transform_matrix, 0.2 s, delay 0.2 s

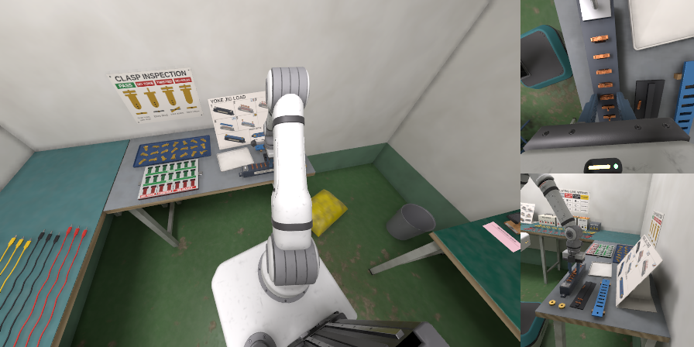R 561 -219 64, 0 1 -100, 97 -25 -1, 35. Camera -7 116 766, 57 -28 -77, -44 -90 0
matrix: 0.253 0.968 -0.004 0.561 0.968 -0.253 0.005 -0.219 0.004 -0.006 -1.000 0.064; gripper: 0.035

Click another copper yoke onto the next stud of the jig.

matrix: 0.261 0.965 -0.004 0.574 0.965 -0.261 0.005 -0.265 0.004 -0.005 -1.000 0.094
